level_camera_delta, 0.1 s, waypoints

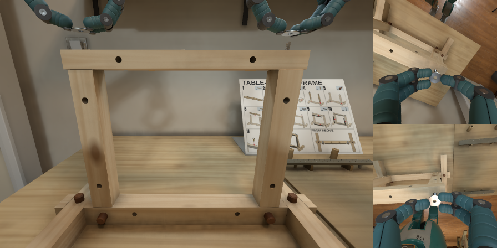R 152 -63 265, -2 100 -1, 100 2 -2, 14, tips 0 -17 129, 12 13 131, -12 14 131. L -151 -66 263, -1 100 2, -91 0 -41, 15, tips 0 18 130, 12 -13 131, -12 -14 131. Base. Head 0 15. Camera 267, 0 27 96, 100 0 0

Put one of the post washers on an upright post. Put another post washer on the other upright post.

R500499500500500500486t500504498i500497499m500497499 L500502500500499499485t500497499i500502499m500504498 B500500500 E496502
